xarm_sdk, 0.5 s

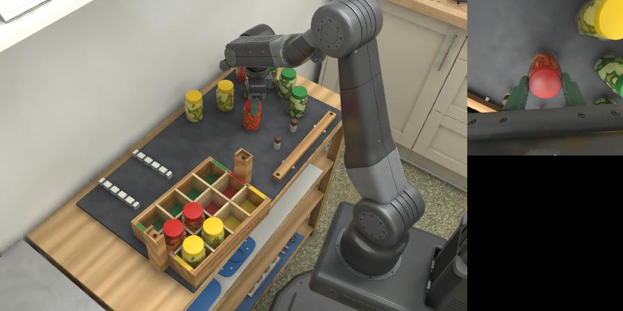R 498 -262 104, 0 0 -100, 48 -88 0, 47. Base. Camera 158 679 1056, 25 -59 -77, -91 -42 3
arm.set_servo_cartesian([498.3, -262.2, 104.3, 179.9, -0.2, 28.7])
arm.set_gripper_position(365)
base.move(0.0, 0.0, 0.0)

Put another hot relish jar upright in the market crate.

arm.set_servo_cartesian([497.9, -258.8, 175.9, 179.8, -0.2, 28.7])
arm.set_gripper_position(290)
base.move(0.0, 0.1, 0.0)
